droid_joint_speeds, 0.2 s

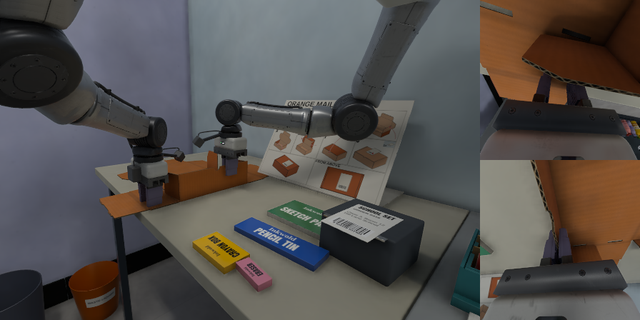R joints 17 11 -34 87 19 -96 -54, 453 -104 56, -1 2 -100, 100 -4 -1, 3. L joints 42 21 -77 72 47 -69 -35, 501 124 16, 5 0 -100, -100 -4 -5, 28. Torso joints 496. Base. Camera -85 368 260, 70 -67 -23, -69 -72 1

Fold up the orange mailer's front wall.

[-0.03, 0.03, -0.01, 0.05, 0.00, 0.02, -0.03, 1.00, -0.03, 0.04, 0.00, 0.09, -0.04, -0.01, 0.08, 0.68, 0.000, 0.000, 0.000, 0.00]
